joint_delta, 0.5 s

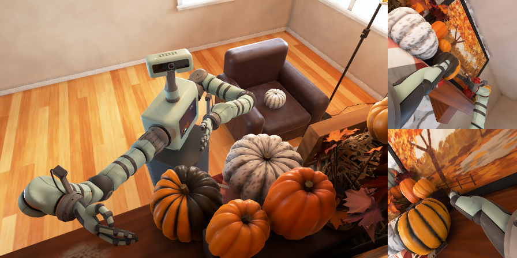R joints -39 101 112 56 -109 109 -157, 229 -612 1683, 69 70 -20, 71 -70 2, 14, tips 45 74 61, 19 100 99, 3 101 103. L joints 99 4 -44 89 57 -17 125, 219 -306 1617, -68 -72 15, -72 64 -26, 25, tips 47 -87 63, 22 -121 81, 3 -128 86. Torso joints 441. Camera 470 -741 2209, -30 59 -75, 91 42 -3

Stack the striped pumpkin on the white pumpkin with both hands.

R513531359526637336587499t501501499i500500500m500500500 L608498412365564640453501t500500500i500500500m500500501
